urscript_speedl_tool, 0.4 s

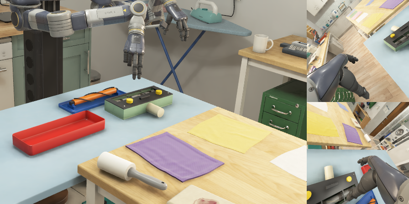R -20 595 1725, -1 100 -3, 0 -3 -100, 96, tips 15 -12 123, 24 105 124, 6 106 125, -10 40 66, -22 39 60. L 134 548 2127, 0 100 0, -70 0 71, 96, tips 15 12 123, 24 -105 124, 6 -106 125, -10 -40 66, -21 -39 59. Base. Camera 768, 3 38 92, 100 -7 0

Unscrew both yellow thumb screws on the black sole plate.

speedl(in_tool([-0.039, 0.038, 0.034, 0.06, 0.01, 0.46]), a=5) # right
rq_move(0) # right
set_thumb([0.000, 0.000, 0.000]) # right
set_index([0.000, 0.000, 0.000]) # right
set_middle([0.000, 0.000, 0.000]) # right
set_ring([0.000, 0.000, 0.000]) # right
set_little([0.000, 0.000, 0.000]) # right
speedl(in_tool([0.000, 0.000, 0.000, 0.00, 0.00, 0.00]), a=5) # left
rq_move(0) # left
set_thumb([0.000, 0.000, 0.000]) # left
set_index([0.000, 0.000, 0.000]) # left
set_middle([0.000, 0.000, 0.000]) # left
set_ring([0.000, 0.000, 0.000]) # left
set_little([0.000, 0.000, 0.000]) # left
set_base([0.000, 0.000, 0.000])
